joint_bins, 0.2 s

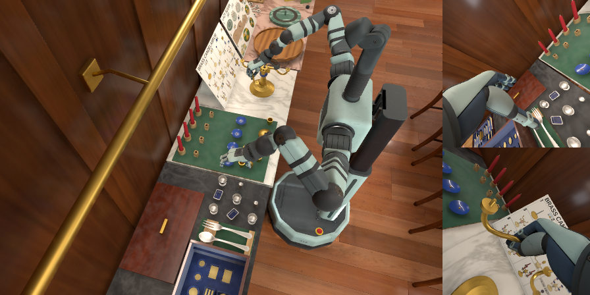R joints 147 61 22 117 27 2 -64, 500 -281 184, 9 5 -99, 91 39 10, 0, tips 13 39 103, 20 40 105, 5 39 102, -9 37 47. L joints 170 70 47 114 83 -11 -50, 423 368 355, 0 0 -100, -100 -1 0, 81, tips 13 10 103, 18 -89 104, 3 -89 105, -11 -90 102. Torso joints 716. Base. Camera 295 947 1344, 17 -53 -83, -96 -27 -2

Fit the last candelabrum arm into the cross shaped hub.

169 161 110 159 175 178 173 0 128 128 128 128 128 128 128 128 128 128 128 128 127 128 128 128 127 128 128 255 128 128 128 128 128 128 128 128 128 128 128 128 128 128 128 128
